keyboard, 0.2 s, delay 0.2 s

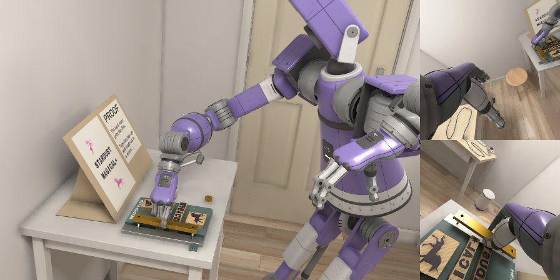R -72 689 976, -3 100 0, -16 0 -99, 9, tips 16 31 124, 15 64 125, 7 45 63, -10 43 56. L 281 384 658, 0 100 0, 99 0 15, 96, tips 15 12 123, 21 -106 124, 4 -106 125, -13 -107 122. Base. Camera 747, 3 40 91, 100 -8 0

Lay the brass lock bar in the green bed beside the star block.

R> f5 s1 q1 x9
